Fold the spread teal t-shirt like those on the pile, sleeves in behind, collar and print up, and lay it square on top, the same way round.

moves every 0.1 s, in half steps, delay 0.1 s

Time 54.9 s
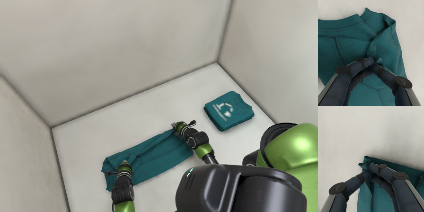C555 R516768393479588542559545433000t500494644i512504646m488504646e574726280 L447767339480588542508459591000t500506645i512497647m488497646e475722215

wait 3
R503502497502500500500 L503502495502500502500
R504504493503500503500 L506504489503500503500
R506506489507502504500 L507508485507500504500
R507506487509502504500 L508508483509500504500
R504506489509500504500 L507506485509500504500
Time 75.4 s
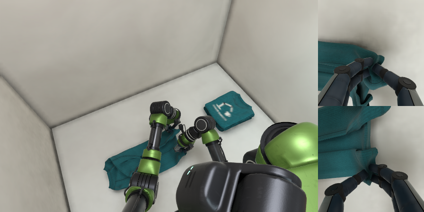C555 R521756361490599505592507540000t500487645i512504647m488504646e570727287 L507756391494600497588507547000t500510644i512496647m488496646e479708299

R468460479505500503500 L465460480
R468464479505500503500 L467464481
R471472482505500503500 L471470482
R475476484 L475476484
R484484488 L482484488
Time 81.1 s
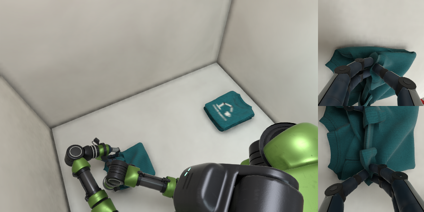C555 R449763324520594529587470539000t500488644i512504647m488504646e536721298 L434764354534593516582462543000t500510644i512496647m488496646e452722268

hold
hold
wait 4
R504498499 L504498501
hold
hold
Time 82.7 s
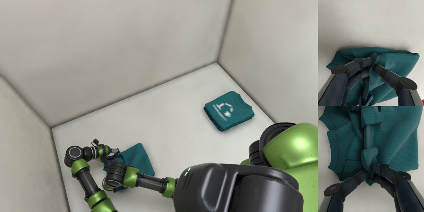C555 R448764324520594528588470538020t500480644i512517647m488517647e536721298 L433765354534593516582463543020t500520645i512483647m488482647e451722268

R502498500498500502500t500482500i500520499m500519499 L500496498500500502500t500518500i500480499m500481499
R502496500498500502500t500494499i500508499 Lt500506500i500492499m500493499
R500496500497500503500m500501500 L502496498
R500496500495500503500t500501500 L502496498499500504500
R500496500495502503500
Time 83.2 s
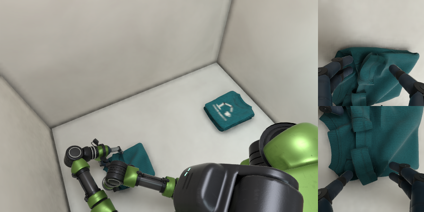C555 R448764324519595526588472539071t500455645i512543647m488543646e536721299 L433764354533593516582463544071t500545646i512457646m488457646e451722268

R502496500495502503500 L502496500499500504500i500501500
R502496500495502505500 L502496500497500503500
R502496500495500505500 L502496500497500503500
R504498501494500507500 L504496499497500505500
R503498503492500507500 L504496499496500507500
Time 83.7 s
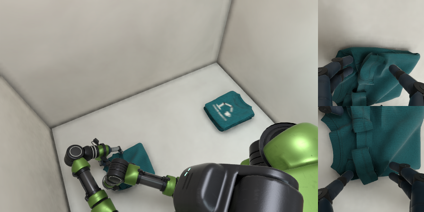C555 R448764324517596523589475539070t500456645i512543647m488543646e537721299 L433764354531594515583466544071t500545646i512457646m488457646e452722268

R503498503492502507500 L504496499496500507500
R502496502492502509500 L502496498496500509500
R502496500492502509500 L502498500496500509500
R502496500492500509500 L502498500496500509500
R502496500492500509500 L504498501496500509500
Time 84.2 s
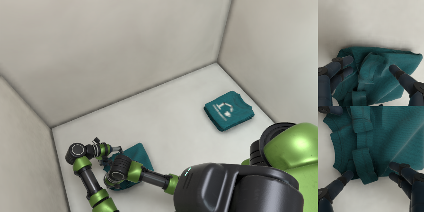C555 R447763324511598517590482539070t500456645i512543647m488543647e539722300 L433764354525596512585472545071t500545646i512457646m488457646e453722268

R504498501492500509500 L504496499496500509500
R504498501494500509500 L504496499496500509500
R504498501494500507500 L504498499496500507500
R502498500495500505500 L502498498497500505500
hold
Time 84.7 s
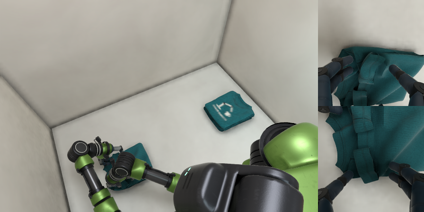C555 R448763324507599513591488540070t500456645i512543647m488543646e541722300 L433763354520598509586478546071t500545646i512457646m488457646e453722268

L502498500500500502500
R502500500500500502500 L502498500
hold
R502498498
hold
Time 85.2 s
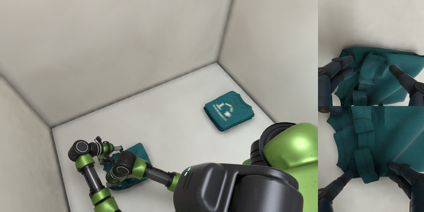C555 R448763325505599512591490540070t500456645i512543647m488543646e542723300 L433763354519598509586479546071t500545646i512457646m488457646e453722268

R502498498500500502500 L502498498500500502500
R502500500499500504500 L502500498499500504500
R503500503496500509500 L504502499497500505500
R503500505493500515500 L506504499496500509500
R503502505489500522500 L511504498493500513500
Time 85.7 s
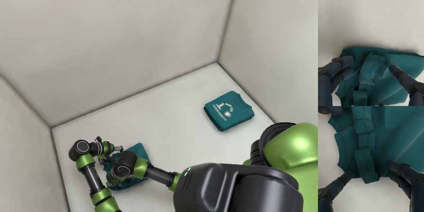C555 R447763325502599511591494540070t500456645i512543647m488543647e544723300 L433764354517598508587482546071t500545646i512457646m488457646e454722268

R505502507488500526500 L511506498493500515500
R505502507487502530500 L513508499492500517500
R504504509487502530500 L511508498492500517500
R502504509487500530500 L511508498492500517500
R503504507488500528500 L511506498492500517500
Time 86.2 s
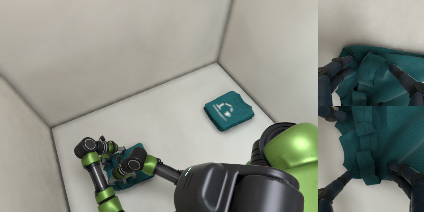C555 R447764326481598501590517539070t500456645i512543647m488543647e552725299 L435766354505600502588495546071t500545646i512457646m488457646e456722268

R503502507491500525500 L511506498493500515500
R503502505492500519500 L509504498496500511500
R500500502495500513500 L503504497496500507500
R495500497 L495502495
R486500491 L488500491
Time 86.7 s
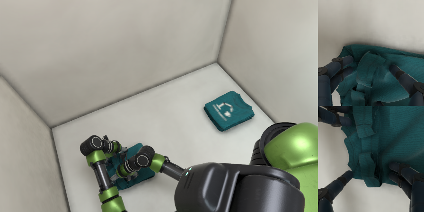C555 R447765327471596497588528538070t500456645i512543647m488543647e556726298 L436767353498600499588502547071t500545646i512457646m488457646e457723268

R478500487 L478498487
R473498484 L473498484
R469496483 L469498483
R465496480 L467496483
R463496480 L463496480
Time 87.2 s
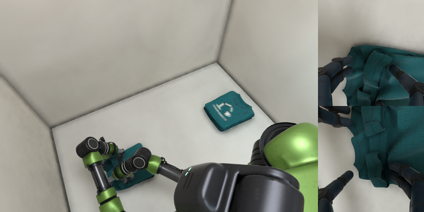C555 R441764324471596497588528538070t500456645i512543647m488543647e552725299 L430767351498600499588502547071t500545646i512457646m488457646e456723268

R463496480 L461494480
R463496480 L461496480
R461496480 L461496480
R461496480 L461498480
R462500478 L461500480
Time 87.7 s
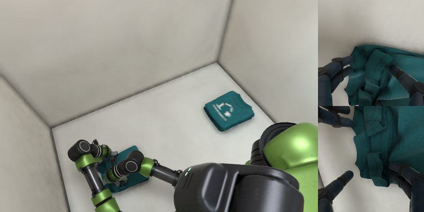C555 R434764321471596497588528538070t500456645i512543647m488543647e547724300 L423766347499600499588502547071t500545646i512457646m488457646e454722267

R461502480 L461502480
R464504478 L463502480
R463502480 L463502480
R465500480 L465500480
R467496483 L467498481
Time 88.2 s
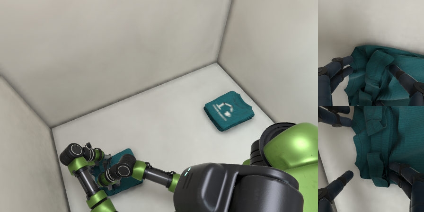C555 R426765317471596497588528538070t500456645i512543647m488543647e540722300 L415767343499600499588502547071t500545646i512457646m488457646e451722267

R471492484 L471492484
R476486487 L475486484
R480476488 L480476488
R486468491 L486466491
R491468494 L493466494
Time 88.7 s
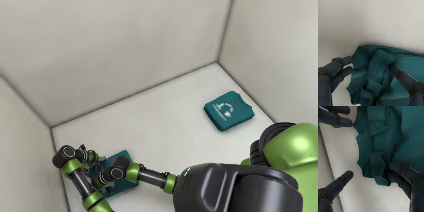C555 R420761314471596497588528538070t500456645i512543647m488543647e536721300 L409763341498600499588502547071t500545646i512457646m488457646e449722267

R497476497 L497476497
R500486498
hold
hold
hold
hold
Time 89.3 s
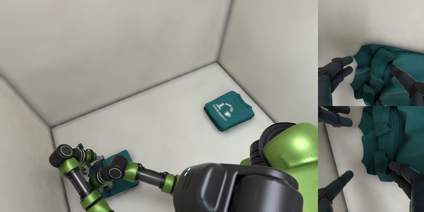C555 R420759314471596497588528538070t500456645i512543647m488543647e535720301 L409761340498600499588502547071t500545646i512457646m488457646e449721268

hold
R510490502500500502500t500509500i500492500m500492500 L507488504500500502500t500492500i500509500m500509500
R519482506499500504500t500512500i500488500m500488500 L515478507499500504500t500488500i500512500m500512500
R530474511497500505500t500512500i500488500m500488500 L522466513499500506500t500488500i500512500m500512500
R538470512496500507500t500510500i500488500m500489500 L529462516496500507500t500489500i500511500m500511500
R546470514496500507500t500509498i500493499m500494499 L537464520496500507500t500491498i500507499m500507499
R552472517497500505500t500503500i500497500m500497500 L544466524496500509500t500497500i500502500m500502500
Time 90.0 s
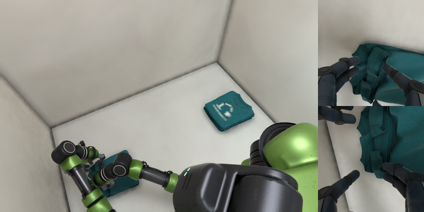C555 R425755316467594496587532538039t500472645i512528647m488528646e540722300 L412756343495600498588506547040t500529645i512472646m488472646e450721269

R559476521495500505500t500507499i500494499m500494499 L553470528496500511500t500492498i500505499m500505499
R565480522t500516495i500487497m500486497 L559474531493500513500t500483495i500513497m500513497
R571484523495498503500t500503500i500497500m500497500 L566478535493500513500t500496500i500503500m500503500
R575486524494498501500t500494502i500503501m500503501 L570482537493500513500t500506502i500497501m500497501
R576488528494498501500 L574486538493500513500
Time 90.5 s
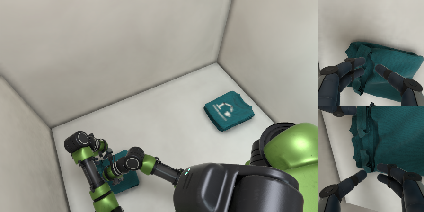C555 R437751320465593493586536537026t500479644i512522646m488522646e550725299 L423751349487599493587515546026t500521644i512478645m488478646e454721272

R576494528494498501500 L574492536493500513500i500496501
R574498528 L573496534495500513500
R572502528496498501500 L571500533496500511500
R568504529 L567502531496502511500
R564506526498496500500 L563504530496502509500
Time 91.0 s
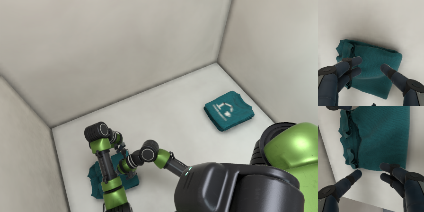C555 R451751326464593489585537537035t500473646i512525646m488525646e560726297 L437751356478597489586524545036t500527645i512474646m488474646e459720276

R558506525498496500500 L560508527496502509500
R553508521 L554508526496502507500
R545508520 L547510520496502507500
R537508516498498500500 L537508516
R527506510 L527506510
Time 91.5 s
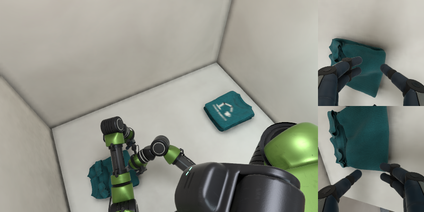C555 R462752331464592487584538538035t500473646i512525646m488525646e565727295 L448752361472595487585531543036t500527645i512474646m488474646e463719279

hold
L506500501500500500500
hold
hold
L500498498
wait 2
L499498496
hold
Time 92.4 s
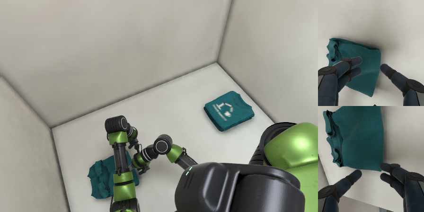C555 R463753331464592486584538538035t500473646i512525646m488525646e565727294 L449753362472595487585531543036t500527645i512474646m488474646e463719280

hold
hold
hold
R500508500 L502508498500500502500
R502518500 L502516498497502503500
R502528500498498498500 L504528499497502505500
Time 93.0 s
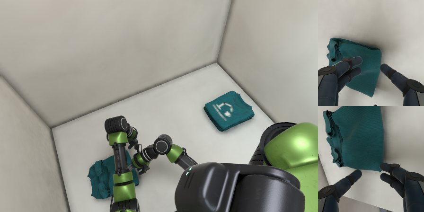C555 R463754331465593486584538538035t500473646i512525646m488525646e565727294 L449754361471595486585532543036t500527645i512474646m488474646e463719280

R502534500 L504534501497502505500
R502538500498496500500 L504538501497502505500
R502538500498496500500 L506538499497502505500
R502536500 L506536499497502505500
R500534500498498500500 L504532499497500505500
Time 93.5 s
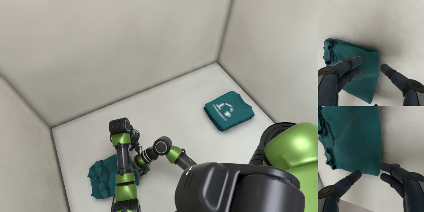C555 R463761331466593484584538540035t500473646i512525646m488525646e565727294 L449761362468593484584536541036t500527645i512474646m488474646e464720279

R498532498 L499530496
R495530495 L495528495500500502500
R493528494 L491528492
R491526494 L491526494
R491524494 L491524494
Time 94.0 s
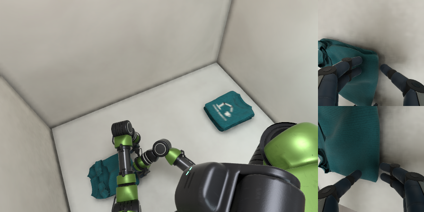C555 R462767331466593483584538540035t500473646i512525646m488525646e565727295 L448767361466593483583537540036t500527645i512474646m488474646e464720278

R493520494 L493522494
R493516494 L495518495
R495512497 L497514497
R497508497
L498504498
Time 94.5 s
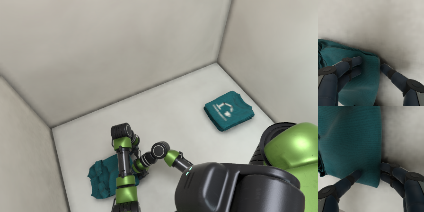C555 R461771330466593483584538540035t500473646i512525646m488525646e564727295 L447770361466593483583537540036t500527645i512474646m488474646e464720278

hold
hold
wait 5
R498500498t500505500i500495500m500495500 Lt500496500i500505500m500504500
hold
Rt500505500 Lt500495500m500504500
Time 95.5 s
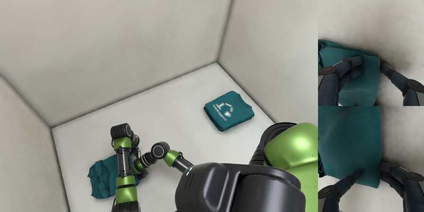C555 R461771330466593484584538540029t500476646i512523647m488522646e564727295 L447771360467593483583537540030t500524645i512477646m488476646e464720277

R500498498t500506500i500495500m500495500 L500498498t500495500i500505500m500504500
Rt500505500i500495500m500495500 Lt500495500i500505500m500504500
Rt500506500i500495500 Lt500495500i500505500m500504500
Rt500506500i500495500m500495500 Lt500495500i500505500m500504500
Rt500506500i500495500m500495500 Lt500495500i500505500m500504500
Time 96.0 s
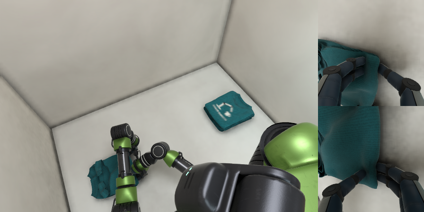C555 R461771330466593484584538540016t500484646i512516647m488516646e564727295 L447771360466593483583537540018t500517645i512482647m488481646e464720277

Rt500506500i500495500m500495500 Lt500495500i500506500m500505500
Rt500506499i500495500m500495500 Lt500495500i500506500m500505500
Rt500507499i500495500m500495500 Lt500495500i500507499m500505500
Rt500507499i500494500m500494500 Lt500494500i500508499m500505500
Rt500502499i500493499m500494499 Lt500494500i500508499m500506500
